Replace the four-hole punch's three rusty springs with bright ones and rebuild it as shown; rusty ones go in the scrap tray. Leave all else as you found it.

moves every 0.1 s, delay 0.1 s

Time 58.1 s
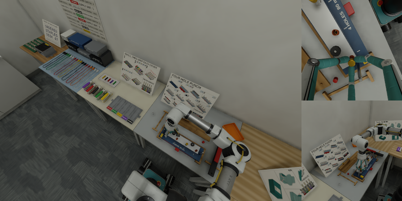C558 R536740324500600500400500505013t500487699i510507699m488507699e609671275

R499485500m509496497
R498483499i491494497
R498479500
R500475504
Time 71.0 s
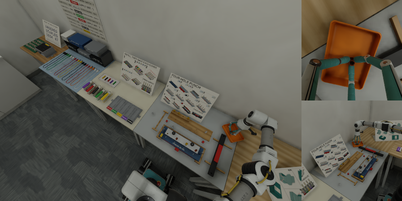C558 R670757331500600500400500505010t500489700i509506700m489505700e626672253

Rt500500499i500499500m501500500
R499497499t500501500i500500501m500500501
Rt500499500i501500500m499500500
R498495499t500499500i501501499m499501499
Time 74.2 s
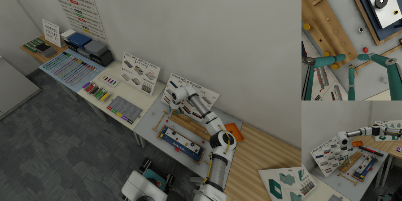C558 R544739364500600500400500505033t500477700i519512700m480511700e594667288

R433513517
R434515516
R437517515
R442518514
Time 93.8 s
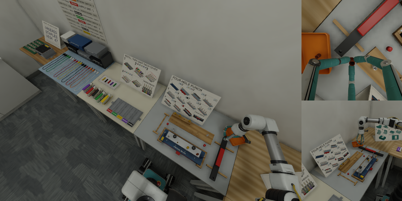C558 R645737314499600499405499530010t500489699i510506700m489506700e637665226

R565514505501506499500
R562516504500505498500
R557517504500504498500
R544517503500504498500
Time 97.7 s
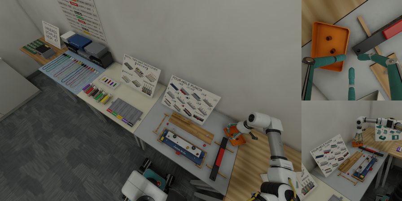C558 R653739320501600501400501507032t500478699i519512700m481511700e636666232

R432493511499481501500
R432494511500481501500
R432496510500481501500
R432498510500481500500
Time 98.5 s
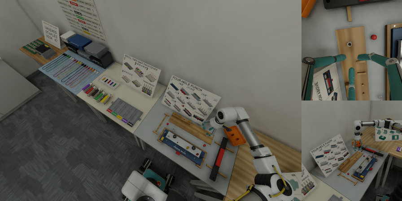C558 R611737327501600500406501466032t500478699i519512700m481511700e633666241

R433506510499481501500
R433507510500481500500
R433508510500481500500e481504533
R433509510500480500500
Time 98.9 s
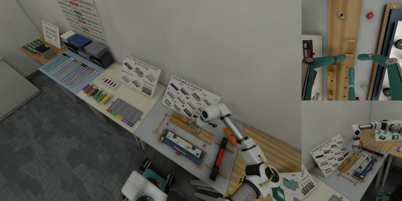C558 R586740331500600500417500444032t500478699i519512700m480511700e628668251

R434511510500481500500
R434514510500481501500
R438517509500482501500
R445519509501483500500
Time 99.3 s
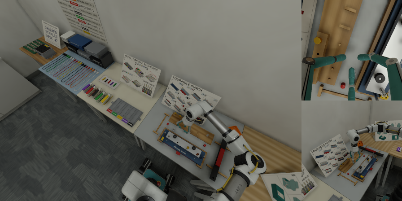C558 R567743334500600500430500428032t500478699i519512700m480511700e620670264

R458520506501486500500
R472518504500490500500
R485512501500494500500
hold
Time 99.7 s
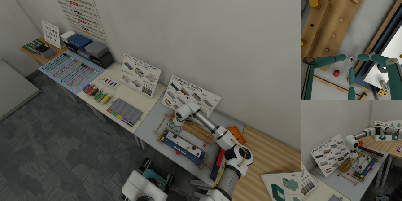C558 R552751336500600500444500417032t500478699i519512700m480511700e613674272

hold
hold
R499499500
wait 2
R498504500
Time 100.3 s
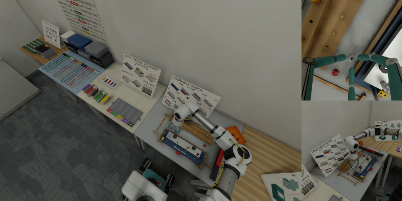C558 R551752336500600500446500416032t500478699i519512700m480511700e612675272

R498510500
R498516500
R499517500
R499512499
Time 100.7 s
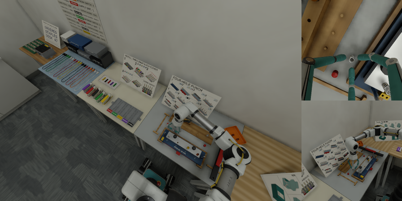C558 R550755336500600500446500416032t500478699i519512700m480511700e611676272

hold
hold
hold
R499499500
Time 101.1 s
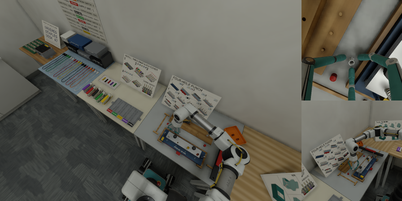C558 R550758336500600500446500416032t500478699i519512700m480511700e611678272

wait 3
R499499500
hold
hold
Rt500509500i491494500m509495500
hold
Rt500509500i492495500m508495500
hold
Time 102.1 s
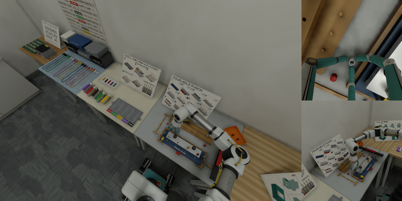C558 R551758337500600500446500416017t500485700i513507700m487507700e611678272

Rt500503500m502499500
Rt500504499i497498499m504498499
Rt500506499i496497499m505498499
Rt500507498i494496498m507497498
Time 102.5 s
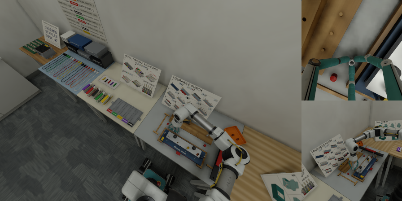C558 R551758337500600500446500416012t500488700i511506700m489506700e611678272

Ri493496498m507496498
Rt500506498i492495497m508495497
Ri491494496m508493496
hold
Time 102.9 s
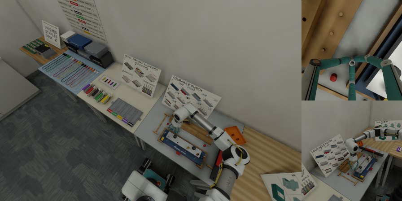C558 R551758337500600500446500416010t500490700i510506700m490507700e611678272

hold
R499493500500502500500
R499487499500504500500
R499478498500509500500
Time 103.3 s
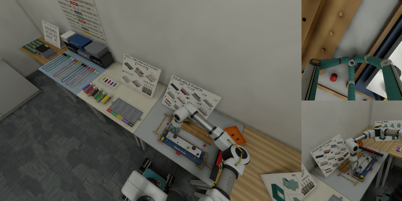C558 R551758336500600500445500416010t500489700i510506699m489505700e611678272

R499473497500515500500
R500469494500520500500
R500467490500523500500
R500468484500524500500
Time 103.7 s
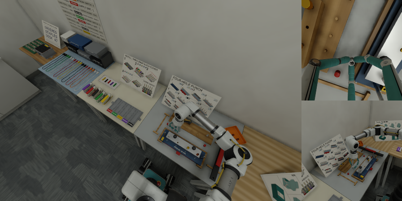C558 R551751336500600500436500423010t500489700i510506699m489505700e612675272

R501470480500524500500
R501474475500524500500
R501480471499524500500
R502486467499525500500
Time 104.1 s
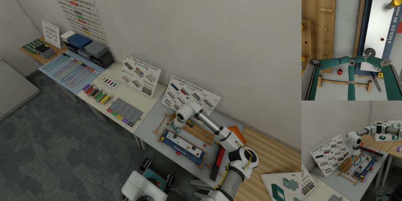C558 R551740330500600501415500447010t500489700i510506699m489505700e616671269

R502491465499525500500
R502496464499525500500
R502501464499524500500
R502506467499523500500
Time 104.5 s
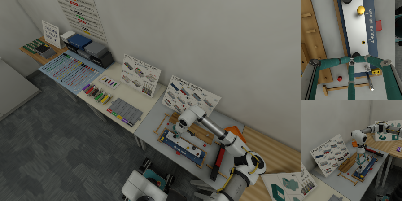C558 R552736318500600500404500474010t500489700i510506699m489505700e621671263

R502510471499521500500e512506481
R501512479500517500500
R500511487500513500500
R499508493
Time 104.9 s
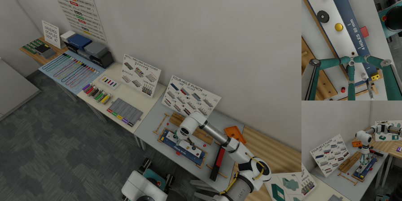C558 R553739309500600500400500498010t500489700i510506699m489505700e625672257

R498504497499504500500
R498501499
hold
hold
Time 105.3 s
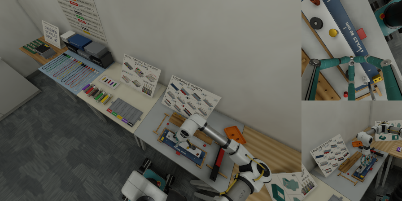C558 R553741307500600500400500505010t500489700i510506699m489505700e625674255

R495503502496500493500
R492507503492500487500
R491509504491499485500e472491540
R493508503492500487500e476488533
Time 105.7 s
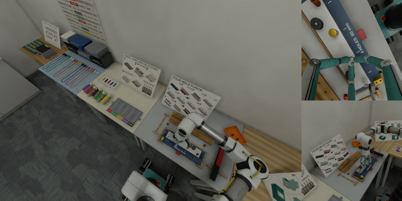C558 R552742307505600496400506505010t500489700i510506699m489505700e621673261

R497504501495500491500e486486520
R499503499498500496500e495489508
R503501498501500501500
R505501496504500505500
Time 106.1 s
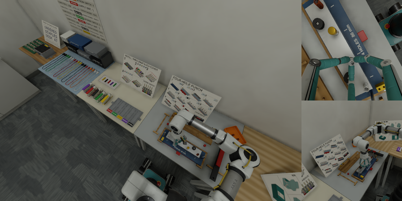C558 R553744307517598489402518504010t500489700i510506699m489505699e616669269

R506502495507500510500
R504502496508500513500t500500499i500499500m502501500
R502501497507500510500m503501500
Rt500501499i500498500m505501500
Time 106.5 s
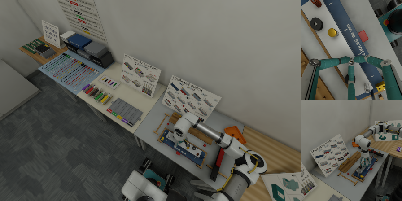C558 R554745306508600495400508505011t500488700i510506699m489505699e622670261

Rt500503499i499497500m507500499
R498499500t500503500i498497500m508498498
Rt500504500i496497499m508496497
hold
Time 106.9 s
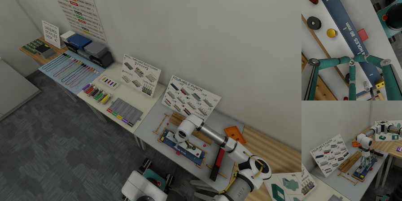C558 R553746307503600499400503505011t500488699i511505700m491508700e624671258

Rt500500499i499500500m500499500
R499500500t500500499i500501500m500501500
Rt500499499i501501500m499501500
Rt500498500i502501500m499501500
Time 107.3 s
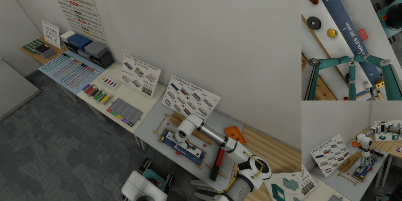C558 R553745307503600498400503505012t500488699i511505701m490508700e624671258

R498498499t500497500i502501500m498501500
R498496499t500497500i503501500m497501500
R499492499t500492500i507504499m492503499
R502486498500500501500i506505499
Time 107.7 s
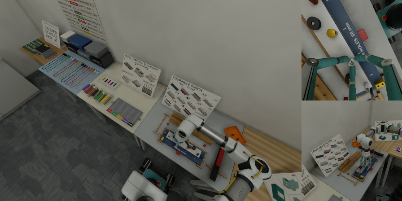C558 R553745306503600498400503505018t500485699i514507701m488509700e624671258

R510479493
R522472485
R535471476
R546475469501500501500
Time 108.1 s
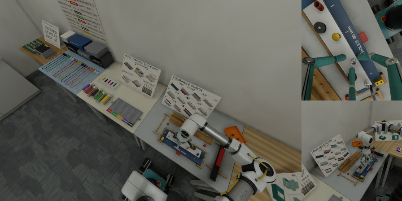C558 R557739304502600498400502505032t500478699i520511700m481512699e627668254

R553484464m500499500e529488429
R556494463501500501500
R552507464500500501500
R544520469
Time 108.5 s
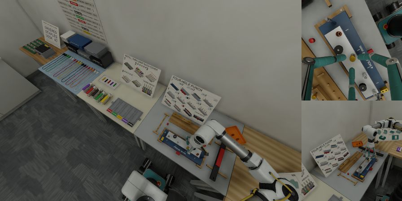C558 R571733295501600500400501505032t500478699i520512700m481512699e636664232

R532528478
R518529488500500500500
R507523495
R501513498
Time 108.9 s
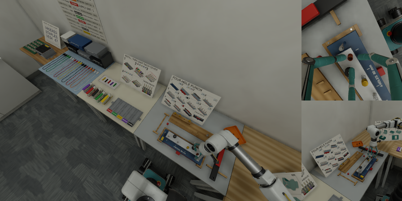C558 R585740286500600500400500505032t500478699i520512700m481511699e639667216

hold
hold
hold
Rt500508501i491495500m508495500
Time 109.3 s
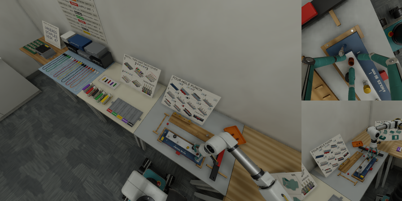C558 R586745286500600500400500505032t500478699i520512700m481511699e639668215

hold
Rt500509500i491495500m508495500
hold
hold
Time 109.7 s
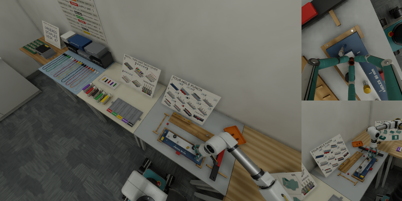C558 R586745285500600500400500505013t500487700i511506700m489506700e639668215

Rt500504499i498498499m503498499
Rt500506499i497497499m505498499
Rt500507498i496496498m506497498
Rt500508498i494496498m507496498
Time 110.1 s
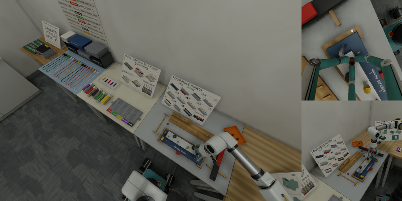C558 R586745285500600500400500505011t500489700i511506700m490507700e639668215

Rm508494498
Ri492495497m508493497
hold
hold
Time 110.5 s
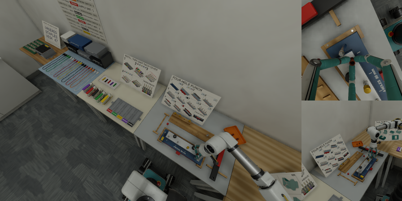C558 R586745285500600500400500505010t500489700i511506700m490506700e639668215

R500491500
R502482502
R513472508500499500500
R526468515500498500500
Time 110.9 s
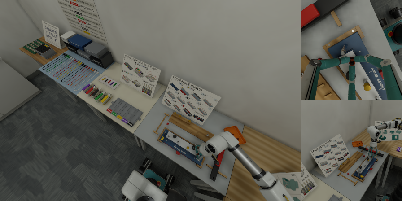C558 R587742286500600500400500505010t500489700i511506700m490506700e639667214

R541471522500497500500e501485495
R552478528500496500500
R558486531500496500500
R561493533500496499500
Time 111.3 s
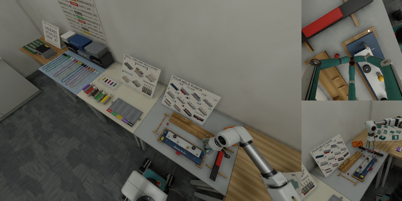C558 R601733294499600500400499502010t500489700i511506700m490506700e640663214

R562498533500497499500
R562502534501497499500
R562505533501497499500
R562507533501496499500
